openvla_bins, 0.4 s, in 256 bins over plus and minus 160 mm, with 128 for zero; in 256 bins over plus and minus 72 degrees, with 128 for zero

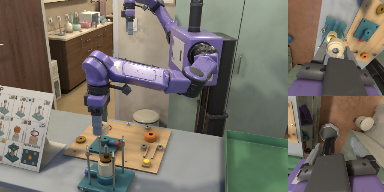R -86 -379 1515, -3 91 41, -17 -41 90, 94. L -146 100 869, -3 91 41, 11 -40 91, 57. Base. Camera 676, 3 -91 -41

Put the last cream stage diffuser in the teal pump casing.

128 128 128 128 128 128 255 136 139 123 128 128 128 138 128 128 128
